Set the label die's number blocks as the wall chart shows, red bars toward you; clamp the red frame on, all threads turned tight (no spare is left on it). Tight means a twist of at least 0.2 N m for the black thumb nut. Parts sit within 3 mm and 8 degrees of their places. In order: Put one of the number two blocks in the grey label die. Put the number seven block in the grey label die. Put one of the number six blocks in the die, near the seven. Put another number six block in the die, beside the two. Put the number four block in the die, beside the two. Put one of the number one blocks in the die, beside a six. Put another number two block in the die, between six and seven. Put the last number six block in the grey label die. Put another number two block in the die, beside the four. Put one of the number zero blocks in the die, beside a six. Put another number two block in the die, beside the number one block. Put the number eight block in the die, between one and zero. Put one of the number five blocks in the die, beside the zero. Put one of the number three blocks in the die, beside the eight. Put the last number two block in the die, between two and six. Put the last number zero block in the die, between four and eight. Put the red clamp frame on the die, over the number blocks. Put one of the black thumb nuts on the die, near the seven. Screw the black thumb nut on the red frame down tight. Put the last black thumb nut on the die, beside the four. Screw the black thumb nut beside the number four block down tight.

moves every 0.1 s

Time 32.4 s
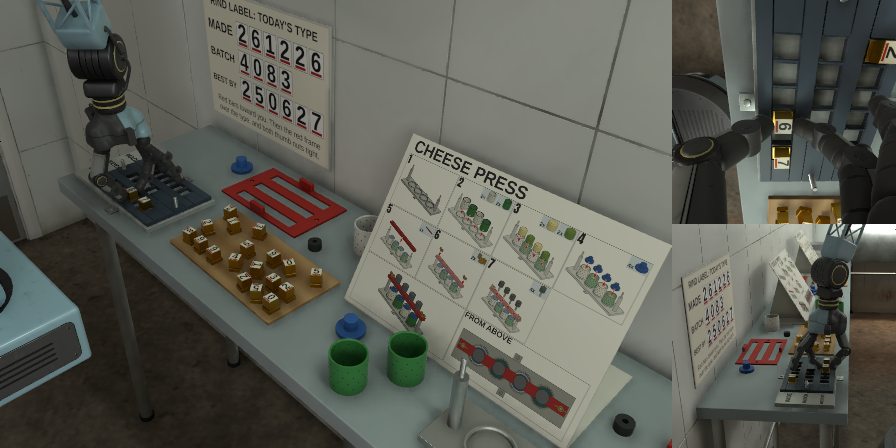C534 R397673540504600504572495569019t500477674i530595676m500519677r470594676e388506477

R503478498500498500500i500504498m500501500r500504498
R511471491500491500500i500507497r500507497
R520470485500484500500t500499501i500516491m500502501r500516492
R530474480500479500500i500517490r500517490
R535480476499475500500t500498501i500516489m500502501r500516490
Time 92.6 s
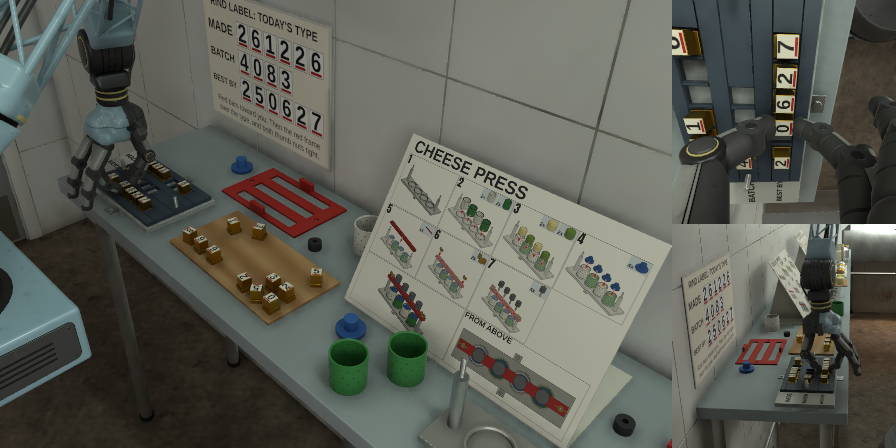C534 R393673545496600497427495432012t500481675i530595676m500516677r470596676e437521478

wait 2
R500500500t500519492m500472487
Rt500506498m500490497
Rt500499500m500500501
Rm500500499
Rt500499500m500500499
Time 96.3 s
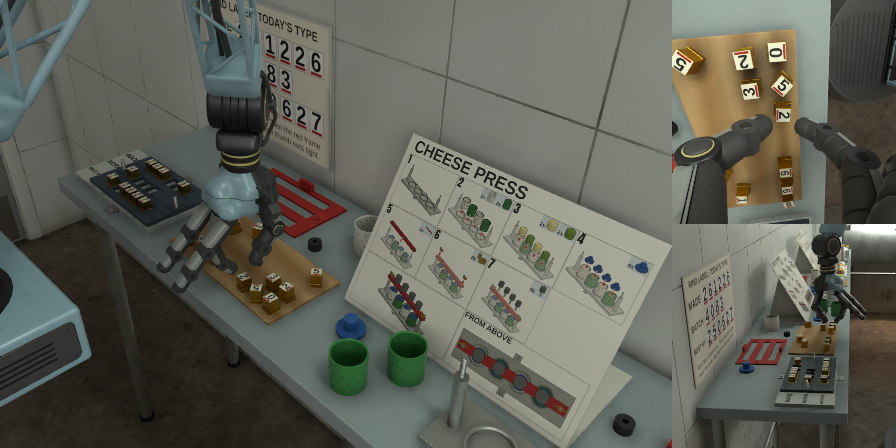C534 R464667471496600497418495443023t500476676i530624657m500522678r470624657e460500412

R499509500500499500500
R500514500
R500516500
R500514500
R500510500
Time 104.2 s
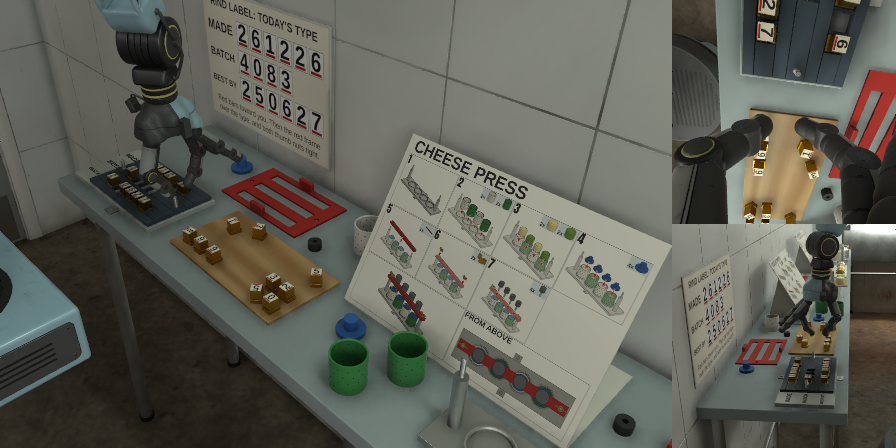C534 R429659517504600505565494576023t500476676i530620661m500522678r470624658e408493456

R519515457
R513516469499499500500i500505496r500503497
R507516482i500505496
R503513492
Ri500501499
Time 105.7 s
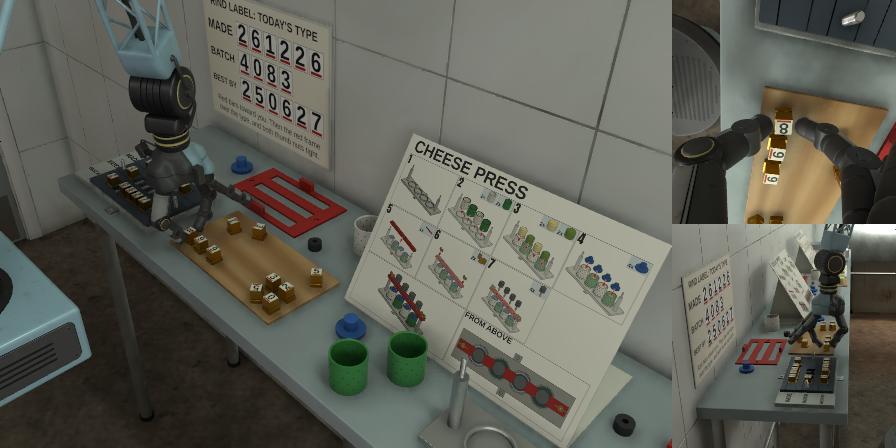C534 R434675506503600504563495578023t500476676i530623658m500522678r470622660e416498461

hold
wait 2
Rt500503500m500497500r500503497
Rt500505500m500496500
hold
Rt500505500m500496500
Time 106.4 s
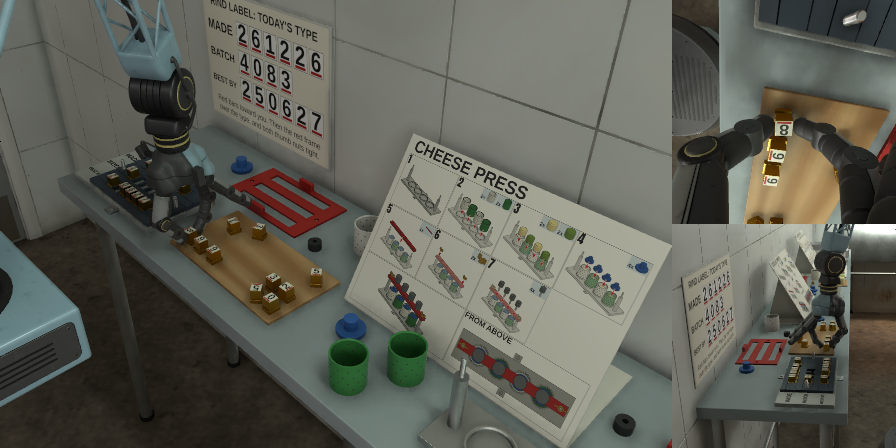C534 R434675506503600504563495578017t500479676i530623658m500519678r470621660e416499462

Rt500501500m500499500
Rt500509496i500499500m500485494r500502498
Rt500519492i500496503m500471486r500498501
Rt500525488i500493506m500463480r500495504
R500493500500499500500i500493505r500493505
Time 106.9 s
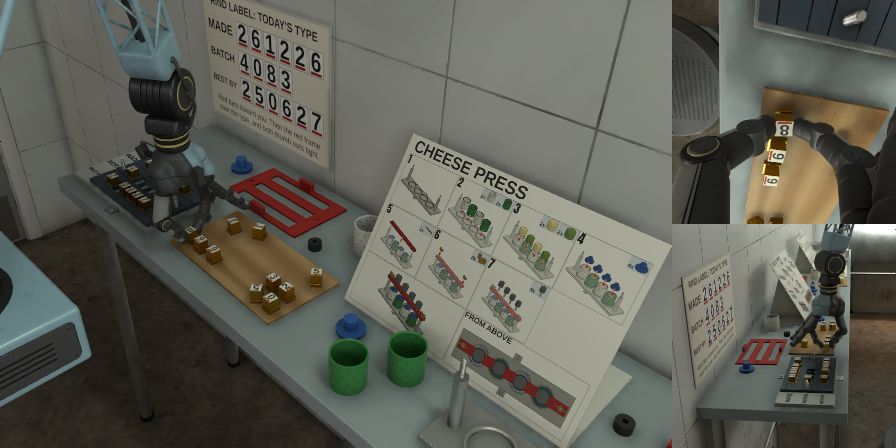C534 R434675506503600504563495578012t500481675i530615665m500517677r470614666e416499462

R499480501t500524488i500494504m500463480r500495504
R495469507500492500500t500524489i500495504m500464481r500497502
R487464517500482500500i500492505r500499500
R480467529500471500500i500492505
R473472539500464500500i500495503r500501499
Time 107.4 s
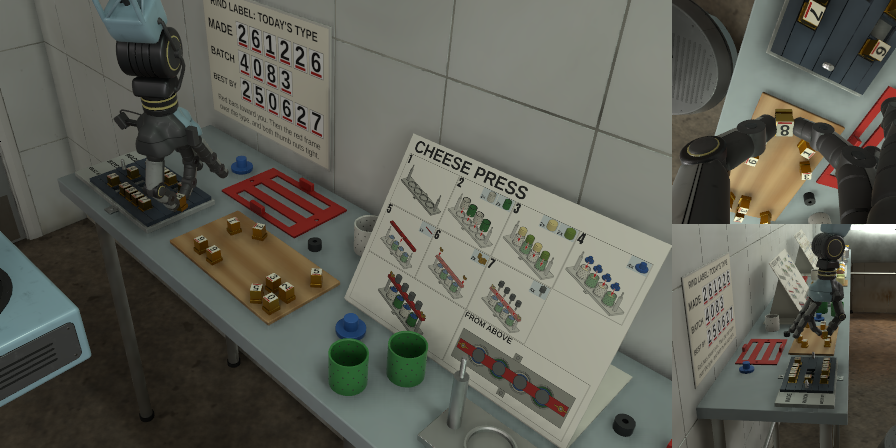C534 R428659515502600505536494593012t500482675i530605672m500517677r470603673e412492452

R468480547500460501500i500496502
R464489553499459501500
R463499555500459500500i500497502
R463506556500459500500t500523489i500496502
R466513551500460501500
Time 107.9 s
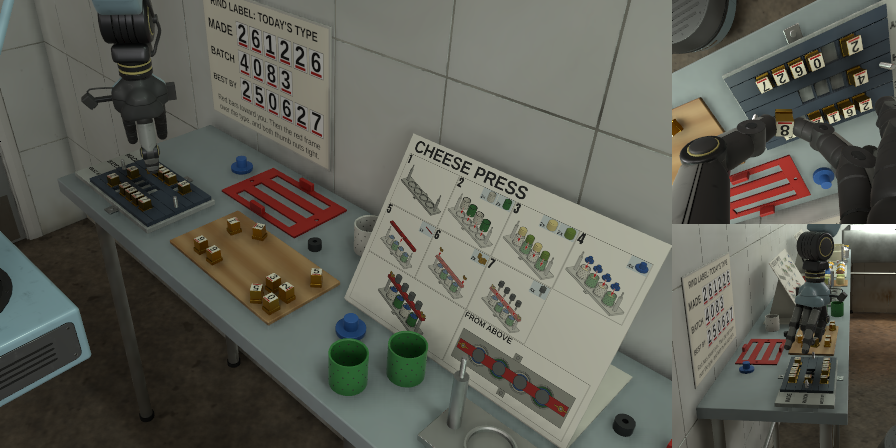C534 R411656539499600504470496595012t500482675i530601674m500517677r470603673e415498462

R471520542501463501500i500499500
R479524529501471501500i500499500
R488524516501482501500i500498501
R495518507501492501500
R499509501i500497501
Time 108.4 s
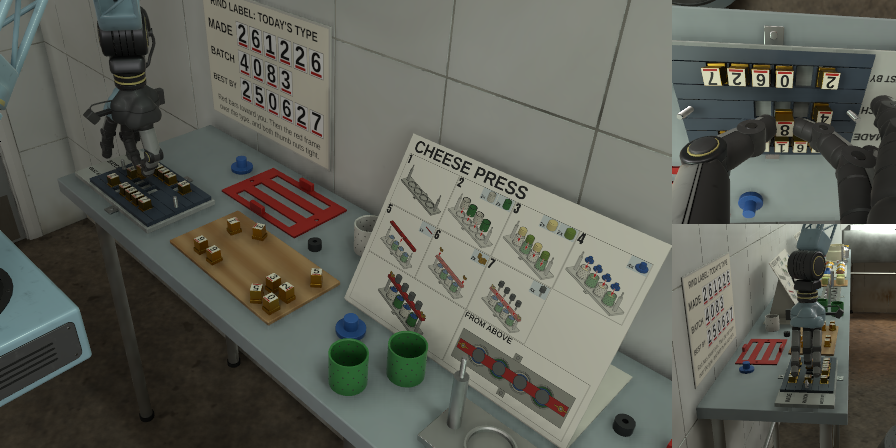C534 R401667553496600503432495573012t500482675i530597676m500517677r470603673e421511476

R500501500501500500500
hold
hold
R501504499
R502508498500499500500
R501511499
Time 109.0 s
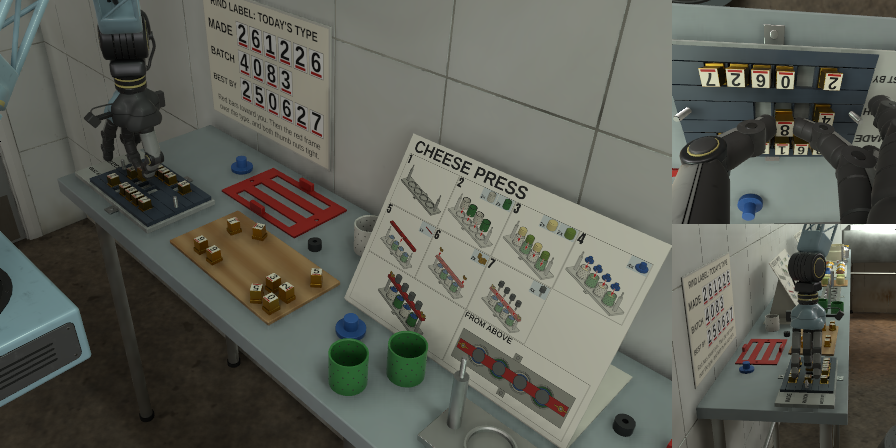C534 R401668553496600504432495573012t500482675i530595676m500517677r470603673e421512477

R500511499
R500508500
R500506500
hold
hold
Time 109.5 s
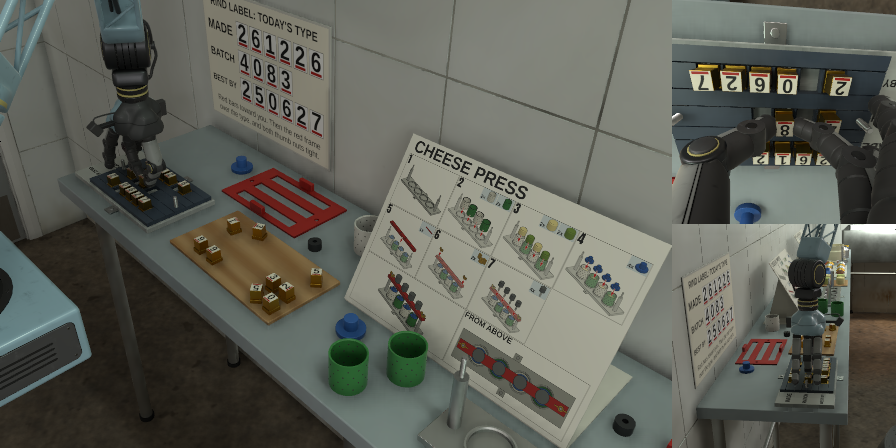C534 R401673553496600503431495572012t500482675i530595676m500517677r470603673e421514479

hold
Rt500518492i500499500m500472486r500504497
Rt500506498i500499500m500490497r500502499
Rt500499500i500501500m500500501r500501500
Ri500501500m500501500
hold
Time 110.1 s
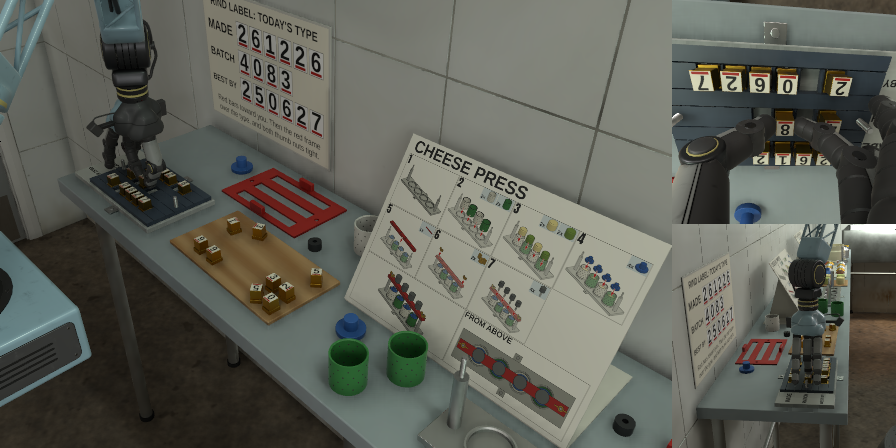C534 R401673553496600504431495572016t500480675i530596676m500519678r470603674e421514479

Rt500499500m500500499r500499500
Rt500498500i500505497m500501500r500504498
Rt500498500m500501500r500503498
R500498500m500501499r500501500
R501489498i500502499r500501500
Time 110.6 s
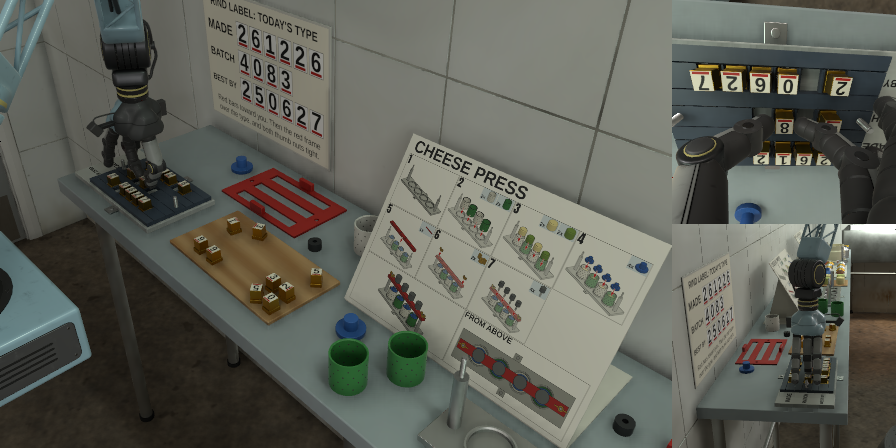C534 R402673553496600503431495572019t500478675i530600673m500521678r470605672e421514479

R503479495500502500500t500499500i500511494m500501500r500510493
R510472486500506500500t500499500i500514492
R518472476500510500500t500498500i500515490m500501501r500515489
R528474464500514500500i500513490
R534477456500516500500i500511492r500509493
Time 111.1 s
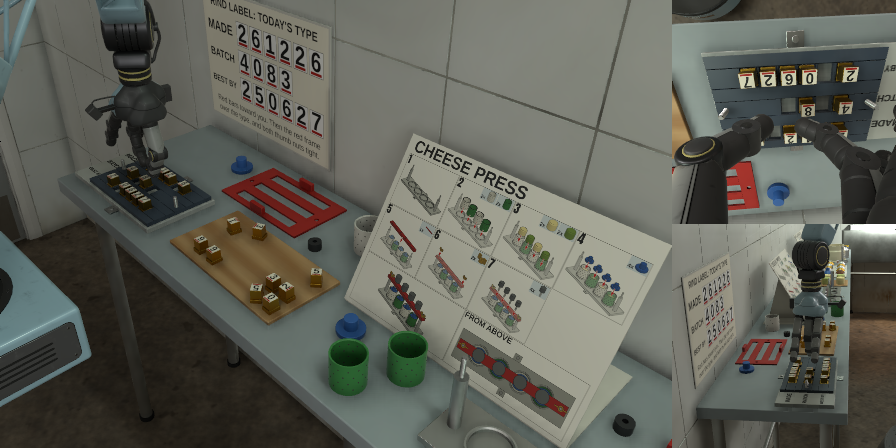C534 R409660544497600505441495581022t500476676i530616663m500522678r470616664e421503466

R537483451500514500500r500505496
R538488450499512500500i500504497r500505496
R539493449499510500500i500501499r500505496
R540496449499509500500
R540498449499510500500i500502498
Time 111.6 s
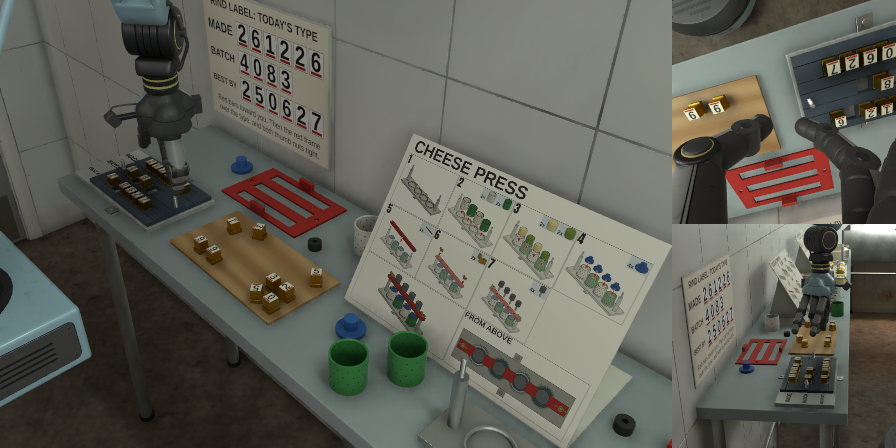C534 R428654517498600506460494591023t500476676i530622659m500522678r470623658e424492445

R539499449499511500500
R538500449499512500500
R539501449499514500500i500503497
R539502449499515500500
R539504449499515500500
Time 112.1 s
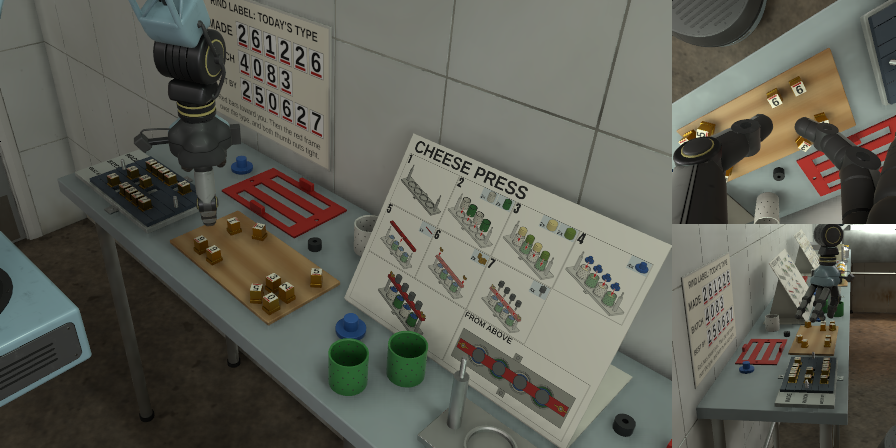C534 R449654491499600506482494598023t500476676i530622659m500522678r470625657e427487430

R538508449499515500500
R537512451499515500500
R532518458500513499500i500504496
R526521466500509499500
R517522478499505499500
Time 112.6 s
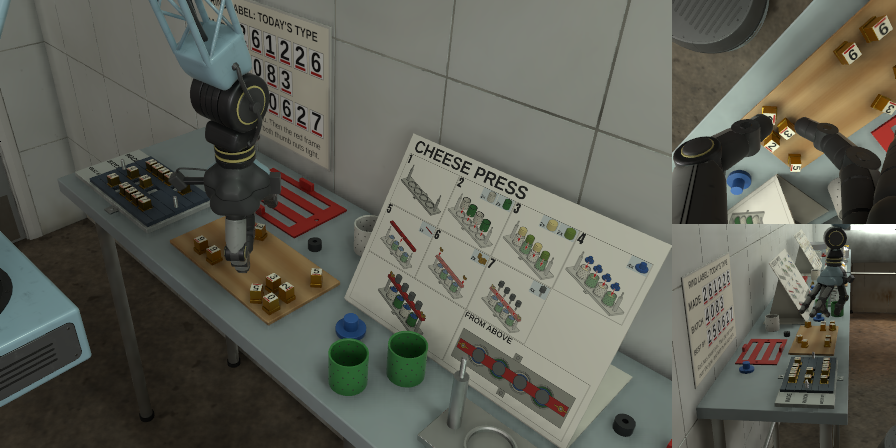C534 R466662467500600506506494600023t500476676i530622659m500522678r470625657e436488422

R509518488499503499500
R503510496
R501503499
hold
hold
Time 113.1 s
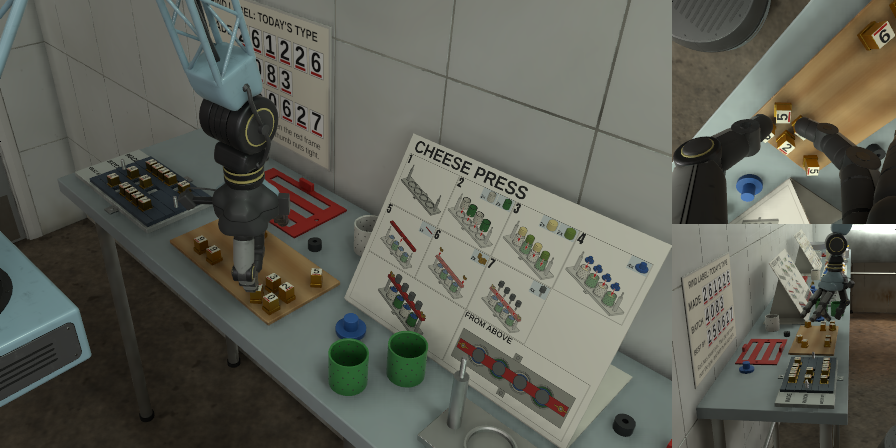C534 R469667464501600505509495599023t500476676i530622659m500522678r470625657e440491425

hold
R500505500
R501510501
R501514501
R500515500
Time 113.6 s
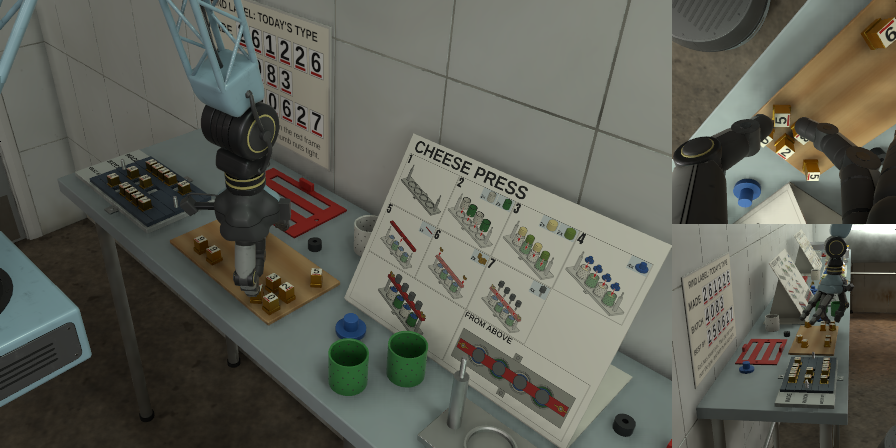C534 R469670464501600505509495599023t500476676i530622659m500522678r470625657e443493428

R499513500
R500510500
R500505499500501500500
hold
R500500500
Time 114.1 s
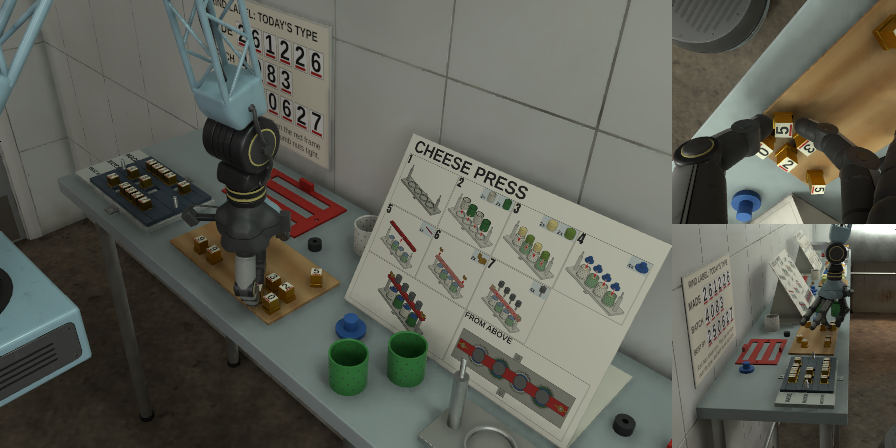C534 R469675464501600505509495599023t500476676i530622659m500522678r470625657e446496431

hold
Rt500501500i500502498m500499500
Rt500504500m500495500
hold
Rt500504500i500503497m500495500
Rt500499500m500499500
